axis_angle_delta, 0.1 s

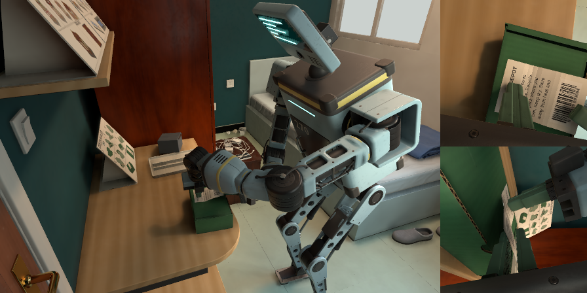R 465 -19 850, 85 -50 -18, 22 0 98, 10. L 551 -35 842, -4 -33 -94, -99 10 1, 0. Base. Camera 709 795 1517, -25 -84 -49, -95 31 -3

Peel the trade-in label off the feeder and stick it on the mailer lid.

right position: 0.1 0.0 0.0; rotation: -0.47 -0.54 -0.70 0.1; gripper: 1.5
left position: 0.1 0.0 -0.8; rotation: 0.93 0.36 0.05 0.2
base: 0.0 0.0 0.0
